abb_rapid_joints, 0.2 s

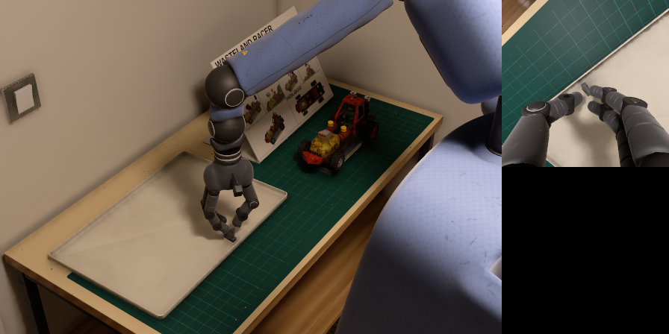R joints 101 25 -122 103 -61 4 100, 735 -99 57, -1 0 -100, 41 91 0, 9, tips 0 -16 177, 15 16 178, -15 15 178. Torso joints 782. Base. Camera -299 648 1151, 63 -50 -59, -62 -78 -1
MoveAbsJ [101.2,25.3,-121.9,103.2,-61.4,4.1,100.4], vmax, fine, tool0;
g_MoveTo 9.4;
Set_thumb [0.0,-16.4,176.6];
Set_index [15.2,15.6,178.0];
Set_middle [-15.2,15.3,177.9];
Set_torso [782.5];
Set_base [0.0,0.0,0.0];

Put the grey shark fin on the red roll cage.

MoveAbsJ [100.4,24.9,-122.6,102.7,-60.5,3.3,100.2], vmax, fine, tool0;
g_MoveTo 9.0;
Set_thumb [0.0,-16.4,176.9];
Set_index [15.2,15.5,178.6];
Set_middle [-15.2,14.9,178.2];
Set_torso [783.8];
Set_base [0.0,-0.1,0.0];
